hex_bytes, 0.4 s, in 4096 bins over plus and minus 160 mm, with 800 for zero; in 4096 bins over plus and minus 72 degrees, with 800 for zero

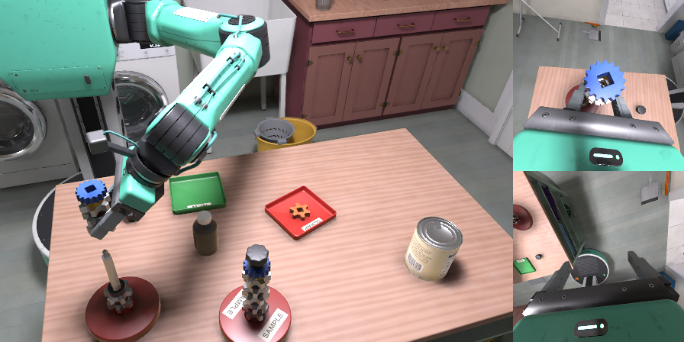R -685 328 509, 0 100 0, -99 0 -17, 110. L -244 519 485, -66 74 -11, -17 0 99, 48. Base. Camera 737, 1 65 76, 100 -2 0

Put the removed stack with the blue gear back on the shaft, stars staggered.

8008008008008008000008166677977AD801865A7C800800800
